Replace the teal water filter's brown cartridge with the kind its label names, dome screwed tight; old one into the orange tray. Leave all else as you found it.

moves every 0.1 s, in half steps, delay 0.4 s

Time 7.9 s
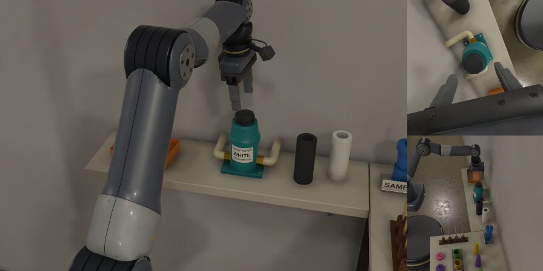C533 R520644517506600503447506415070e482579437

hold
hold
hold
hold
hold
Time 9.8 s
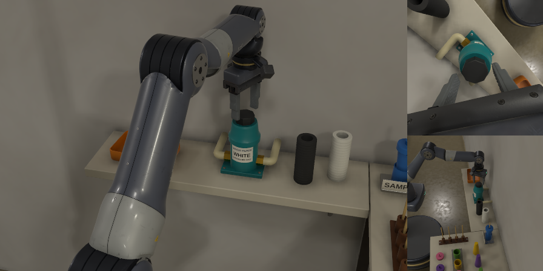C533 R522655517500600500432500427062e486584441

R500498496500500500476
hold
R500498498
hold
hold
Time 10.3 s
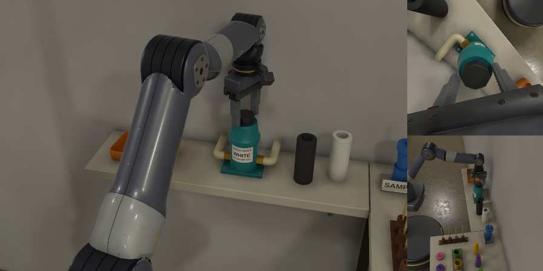C533 R522657517500600500432500427061e486584441

hold
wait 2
R500498498500472500500
R500498498500442500500
R500498498500416500500
R500498498500398500500
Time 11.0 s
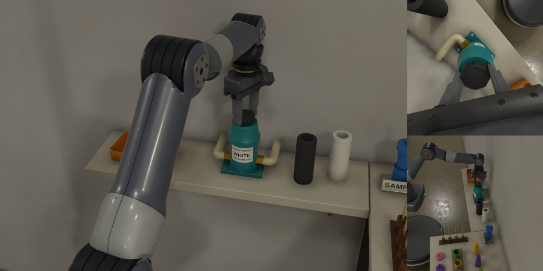C533 R522657517500600500432500427048e486584441

R500498498500388500500
R498498496500388498500
R498498496502390498500
R498498496500390500500
R499498494500388500500
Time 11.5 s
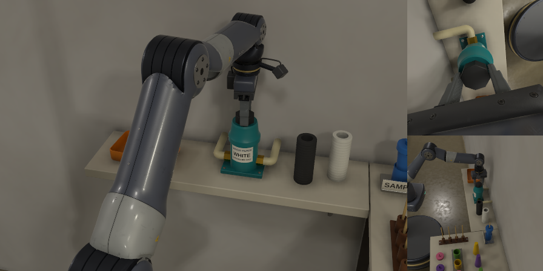C533 R522657517500600500493500400048e486584441

R499498494500390500500
R499498494500388500500
R499498494500390498500
R501498494500390498500
R501498492498390498500
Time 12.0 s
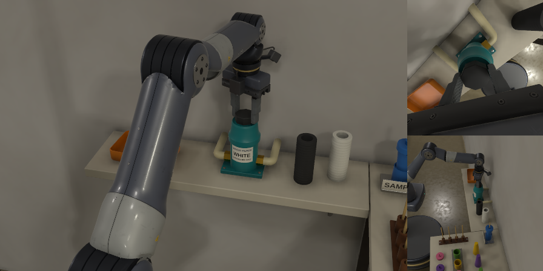C533 R522657518500600500588500453048e486584441

R501498494498390498500
R503498494500390496500
R503498494500388496500
R503498494500388496500
R505498493502388496500
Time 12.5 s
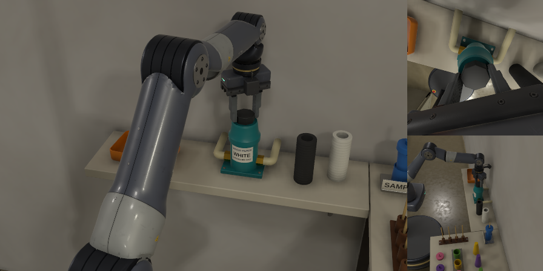C533 R521657518499600500586501551048e486584441

R506498495502390496500
R506498495504390496500
R506498495504392498500
R506498497504408498500
R506498497504430498500
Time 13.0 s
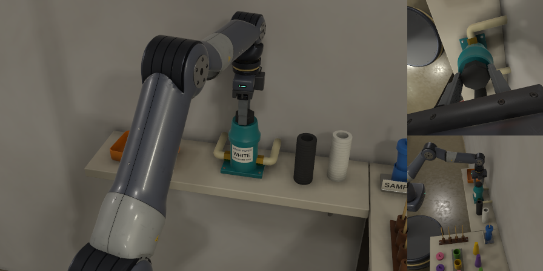C533 R521657517499600499500501600048e486584442

R504498498504460500500
hold
hold
hold
R504498498502500500511
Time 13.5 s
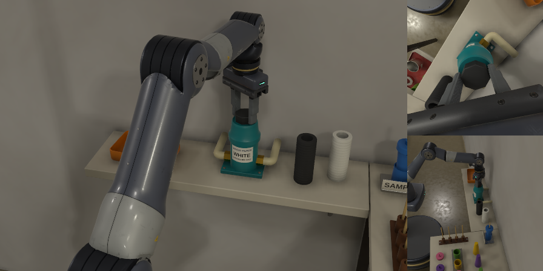C533 R521657517500600499432501574048e486584441

hold
hold
hold
R500498498502516500500
R500498498502542500500
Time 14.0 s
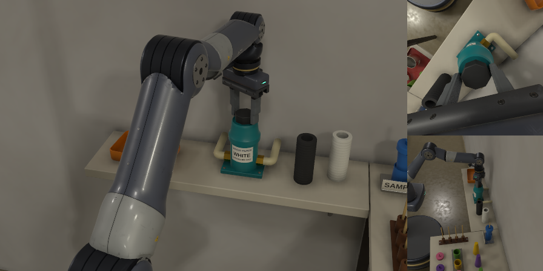C533 R522657517500600499431501573059e486584441

R500498498500568502500
R500498498500594502500
R500500498500608500500
R500498498500612500500
R500498498500610502500
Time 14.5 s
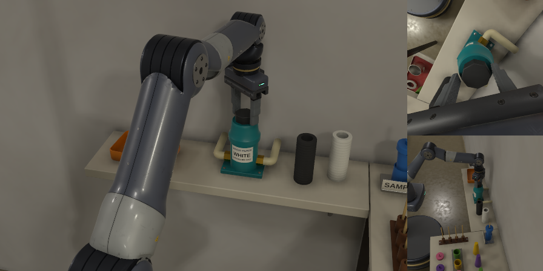C533 R522657517500600500455500589059e486584441

R500498496500610502500
R500498496500612500500
R500498498500610500500
R500498498500612502500
R500498498500612502500
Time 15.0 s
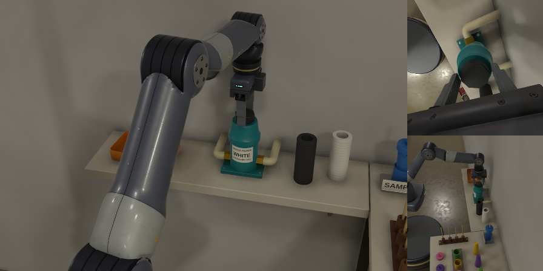C533 R522657517500600500553500585059e486584441

R500498498500610502500
R500500498500610500500
R502498496500610500500
R500498496500610502500
R500498498500610502500
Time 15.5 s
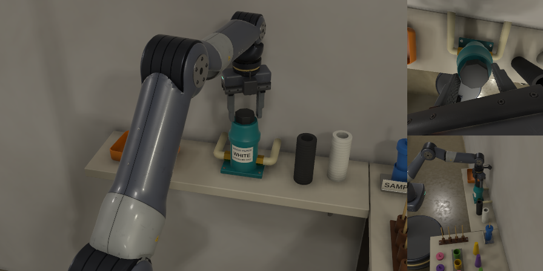C533 R522657517500600500600500508059e486584441

R500498498500610500500
R500498498500610500500
R500498498500612500500
R500498498500608502500
R500498498502608502500
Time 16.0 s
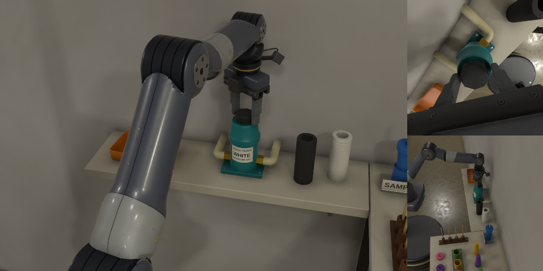C533 R522657517500600500549500413059e486584441

R500498498502600500500
R500498496500582500500
R500498496500556500500
R500498498500526500500
R500498498500506500500
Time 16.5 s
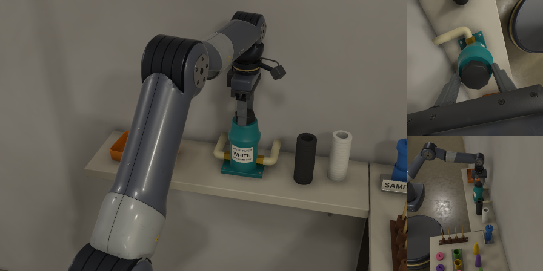C533 R522657517500600500452500412059e486584441

hold
R500498498500500500479
hold
hold
hold
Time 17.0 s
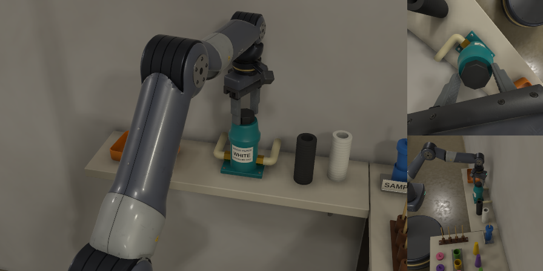C533 R522657517500600500431500427059e486584441

hold
hold
R500498498502484500500
R500498498502458500500
R500498498500430500500
R500498498500408500500
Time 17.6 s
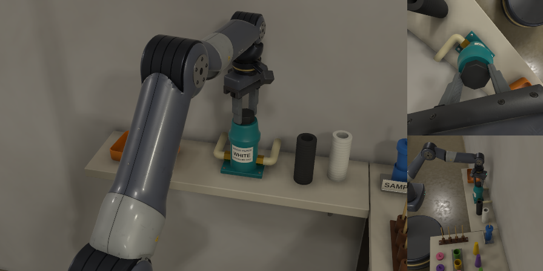C533 R522657517500600500431500427048e486584441

R500498496502394500500
R500498496502392498500
R500498496502388498500
R500498496500390500500
R500498496500388500500
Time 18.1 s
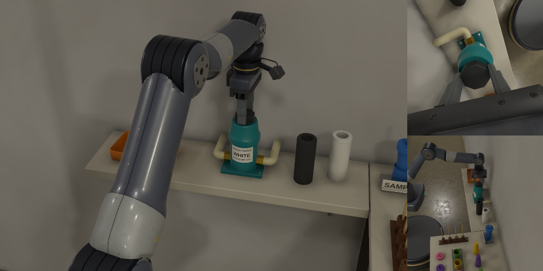C533 R522656517500600500482500402048e486584441

R499498494500390500500
R499498494500390500500
R501498494500390500500
R501498494500388498500
R501498494500388498500
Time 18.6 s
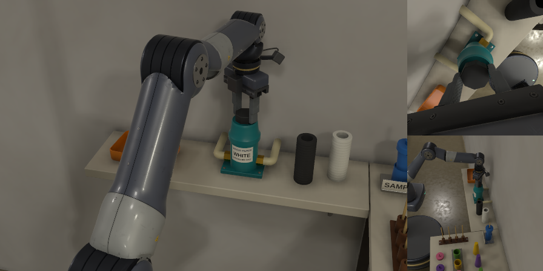C533 R522656518500600500576500435048e486584441

R501498494500388498500
R501498494500392496500
R503498494500390496500
R503498494500390496500
R503498494502388496500
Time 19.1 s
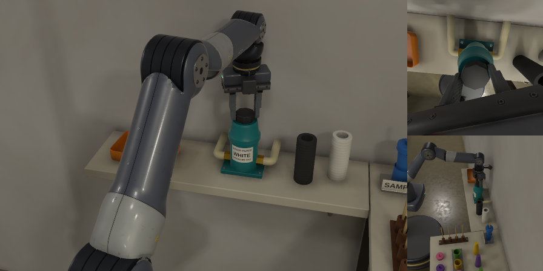C533 R521656518499600500594501533048e486584441

R504498496502388496500
R504498496502388498500
R504498496504392498500
R504498496504400498500
R504498498502418500500
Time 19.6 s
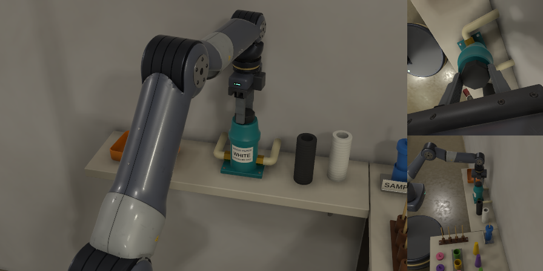C533 R521656517499600499519501598048e486584441

R504498498502444500500
R504498498502474500500
hold
hold
R504498498502502500511
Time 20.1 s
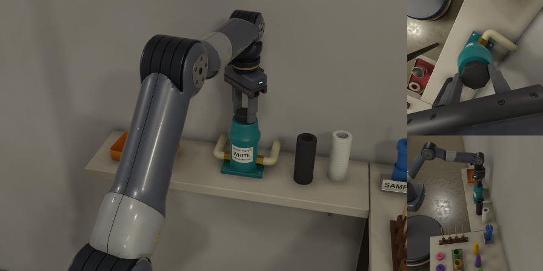C533 R521656517500600499436501577048e486584441

hold
hold
hold
R500500498502504500500
R500500498500528500500
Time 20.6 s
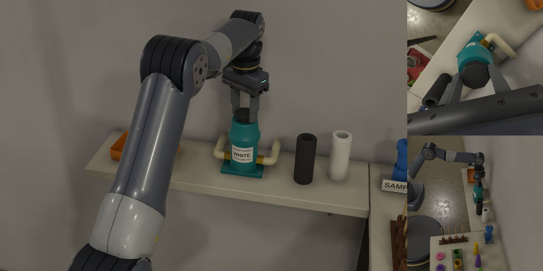C533 R522656517500600499432501573056e486584441

R500498496500556502500
R500498498500582502500
R500498498500600500500
R500498498500608500500
R500498498500610500500
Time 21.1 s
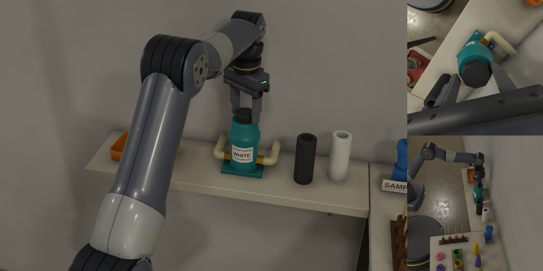C533 R522656517500600500443500582059e486584441

R500498496500610502500
R500498496500612502500
R500498498500612500500
R500498498500612500500
R500498498500608502500
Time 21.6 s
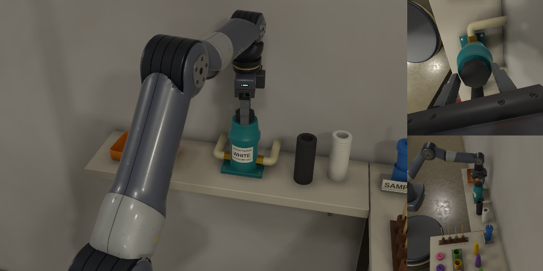C533 R522656517500600500534500594059e486584441

R500498496500610502500
R500500498500612500500
R500498498500610500500
R500498498500612502500
R500498498500610502500
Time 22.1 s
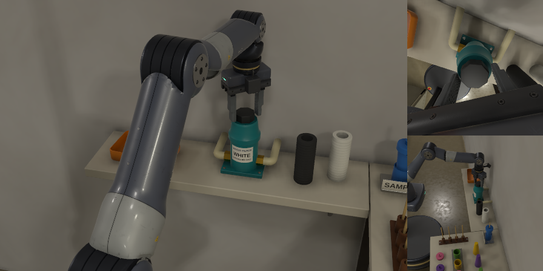C533 R522656517500600500596500529059e486584441

R500498498500612500500
R500498498500610500500
R500498498502612500500
R500498496502610500500
R500498496500610502500
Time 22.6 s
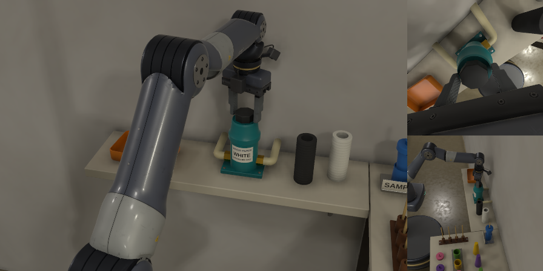C533 R522656517500600500566500425059e486584441

R500500498500606502500
R500500498500592502500
R500498498500572500500
R500498496500540500500
R500498498500512500500
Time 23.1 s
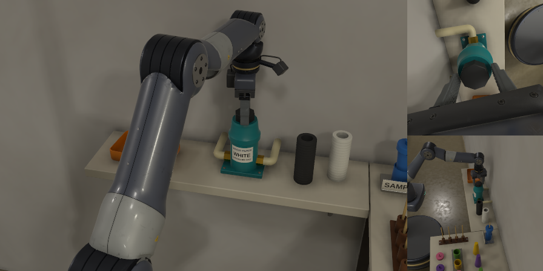C533 R522656517500600500478500402059e486584441

hold
R500498498500500500479
hold
hold
hold
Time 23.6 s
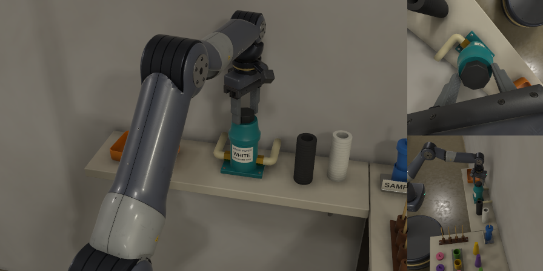C533 R522656517500600500432500427059e486584441

hold
hold
R500498498502494500490
R500498498502472500500
R500498498500446500500
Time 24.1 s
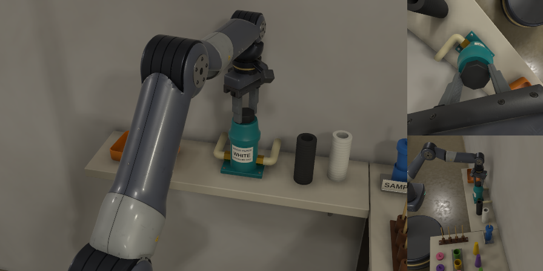C533 R522656517500600500432500427048e486584441

R500496498500418498500
R500496498502398498500
R500496496502390500500
R500496496502388500500
R500496496502390500500
R500496496502388500500
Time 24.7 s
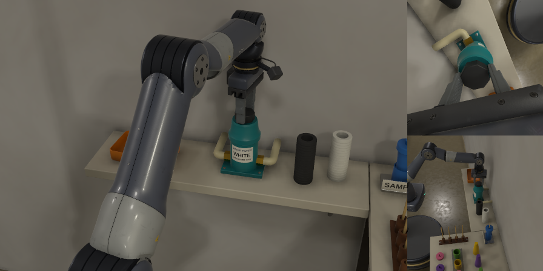C533 R522656517500600499473500404048e486584441

R500494496500390500500
R499494494500390500500
R499494494500388500500
R501494494500386500500
R501494494500388498500
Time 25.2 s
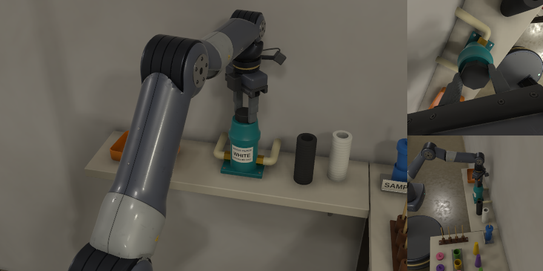C533 R522656518500600500569500428048e486584441

R501494494500388498500
R501492494500392498500
R503492494500392498500
R503492494500406496500
R503492494500426496500
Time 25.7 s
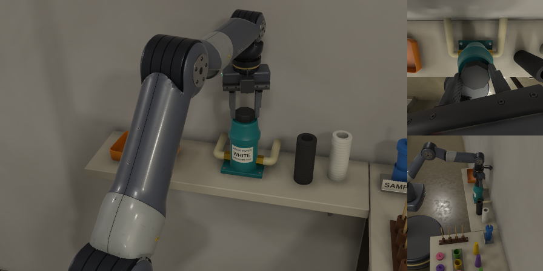C533 R521656518499600500597501523048e486584441

R503490494502446498500
R502490496502462498500
R502494498500480500500
R500496500
R500498498500500500500
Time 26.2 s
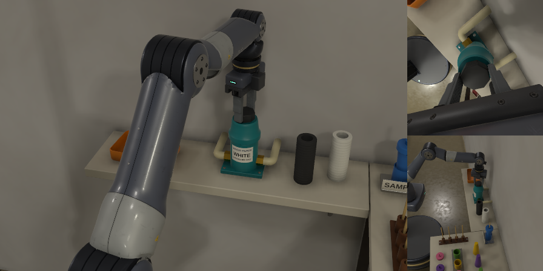C533 R521655517499600500552501585048e486584441

hold
hold
R500478498500504500500
R500454498500508500500
R494434497500518500500
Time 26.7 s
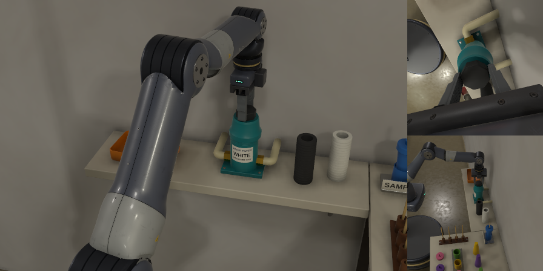C533 R522654517500600500536500593048e486583440

R484432495500530500500
R457452496500534500500
R429476494500532500500
R407496494500530502500
R399508495500530502500
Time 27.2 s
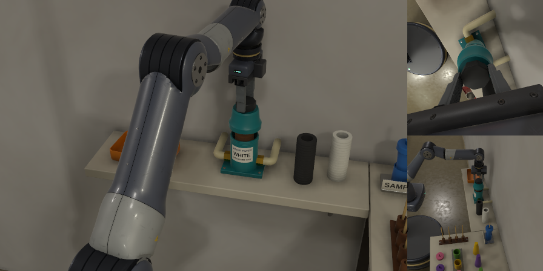C533 R521646517500600500542500591048e485583440

R399518495500532502500
R407528494500532500500
R427550494500534500500
R453574496500534502500
R478592496500534502500
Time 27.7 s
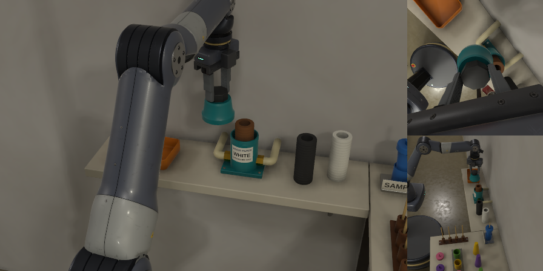C533 R499641516500600500570500572048e474575434

R492598499500532500500
R500598498500528500500
R502592498502526500500
R502570498502520500500
R500542498500512500500
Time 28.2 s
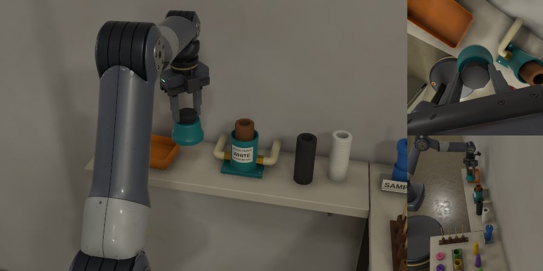C533 R485659515500600500589500546048e470576436

R500528498
R500520498
R502510498
hold
hold
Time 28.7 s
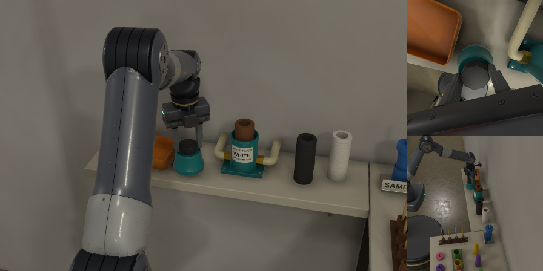C533 R485679515500600500596500529048e471580442

R500502496500500500516
hold
hold
R502498498
hold
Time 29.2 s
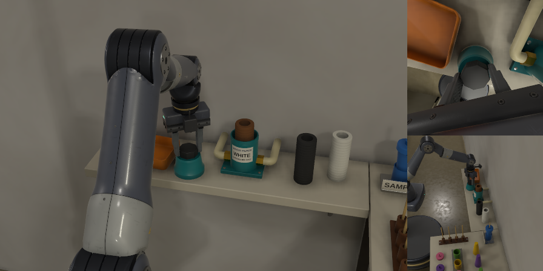C533 R485681516500600500596500529048e471581442

hold
hold
R500478498502502500500
R500456498502508500508
R500434498506518499500
R502422500510526499500
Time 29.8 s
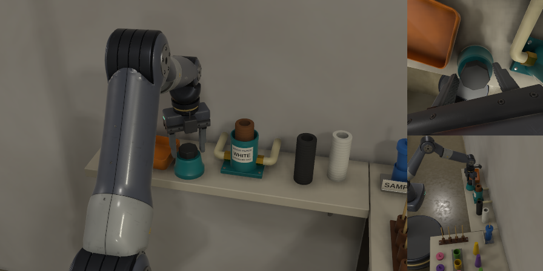C533 R485681515500600500596500529064e471581442

R506422499512530499500
R512426499514530501500
R526440498514530501500
R540456496516530499500
R554472497516530499500
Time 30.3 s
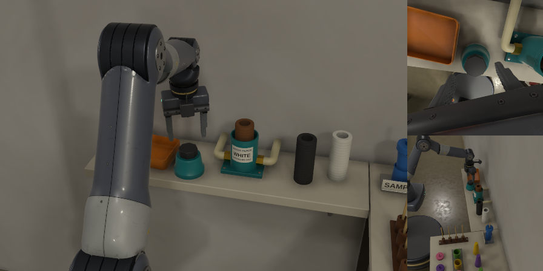C533 R485666516501600505599498515072e470576436

R566482494518530498500
R578494493520528496500
R582502493520528496500
R582504493518528496500
R580504493518526496500
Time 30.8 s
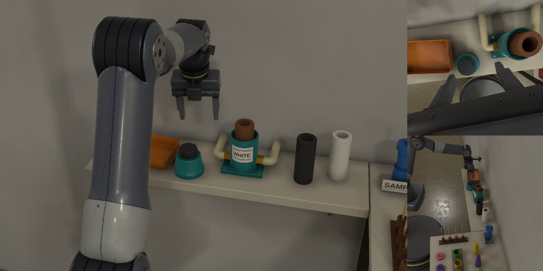C533 R497654516505598520599498483072e472570426

R562504492514518497500
R542502494510512497500
R520500496504506498500
hold
hold
